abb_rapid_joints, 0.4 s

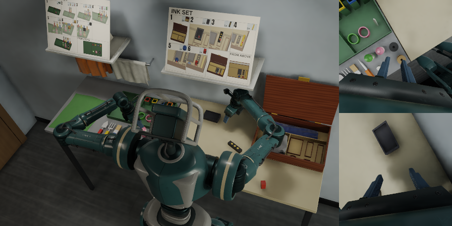R joints 75 21 -82 67 86 -73 -25, 568 -60 83, 5 28 -96, 94 -34 -6, 72. L joints 90 98 -90 132 96 -76 -12, 316 347 181, 14 -21 -97, -70 -71 5, 31. Torso joints 428. Base. Camera -568 -419 1512, 56 36 -75, 39 -91 -15
T_ROB_R: MoveAbsJ [74.5,20.8,-82.4,67.3,85.7,-72.7,-25.1], vmax, fine, tool0;
T_ROB_R: g_MoveTo 72.1;
T_ROB_L: MoveAbsJ [90.2,98.3,-90.4,131.6,95.7,-76.5,-11.8], vmax, fine, tool0;
T_ROB_L: g_MoveTo 30.6;
Set_torso [428.3];
Set_base [0.0,0.0,0.0];

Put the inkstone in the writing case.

T_ROB_R: MoveAbsJ [75.1,9.4,-83.6,54.5,85.3,-72.3,-35.6], vmax, fine, tool0;
T_ROB_R: g_MoveTo 72.5;
T_ROB_L: MoveAbsJ [90.2,98.3,-90.5,131.6,95.7,-76.4,-11.8], vmax, fine, tool0;
Set_base [0.1,0.0,0.0];
